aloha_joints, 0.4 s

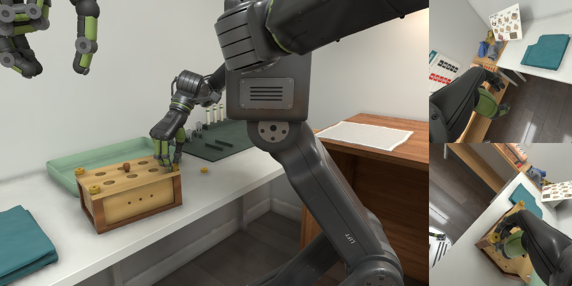R joints 50 28 -81 135 37 -74 33, 266 36 885, 0 1 -100, 41 91 1, 13, tips 12 33 124, 24 65 126, 6 58 124, -10 42 56, -22 42 51. L joints 73 138 -44 128 110 -72 19, 208 481 1176, 1 0 -100, -94 -33 -1, 34, tips 15 -22 124, 23 -71 125, 7 -71 125, -10 -41 66, -21 -39 60. Torso joints 435. Base. Camera -26 768 1192, 22 -92 -31, -97 -22 -3
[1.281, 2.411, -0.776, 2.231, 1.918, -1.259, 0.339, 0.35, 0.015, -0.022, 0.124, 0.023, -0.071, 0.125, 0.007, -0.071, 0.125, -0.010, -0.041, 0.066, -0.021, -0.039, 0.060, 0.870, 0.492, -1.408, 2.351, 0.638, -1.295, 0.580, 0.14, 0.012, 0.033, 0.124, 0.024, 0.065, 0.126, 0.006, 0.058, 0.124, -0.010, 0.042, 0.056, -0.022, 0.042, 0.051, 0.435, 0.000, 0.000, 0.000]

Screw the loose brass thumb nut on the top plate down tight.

[1.281, 2.411, -0.776, 2.232, 1.918, -1.259, 0.339, 0.35, 0.015, -0.022, 0.124, 0.023, -0.071, 0.125, 0.007, -0.071, 0.125, -0.010, -0.041, 0.065, -0.021, -0.039, 0.060, 0.872, 0.491, -1.407, 2.352, 0.640, -1.300, 0.582, 0.19, 0.012, 0.030, 0.124, 0.024, 0.068, 0.126, 0.006, 0.062, 0.124, -0.010, 0.043, 0.055, -0.022, 0.042, 0.051, 0.435, 0.000, 0.000, 0.000]
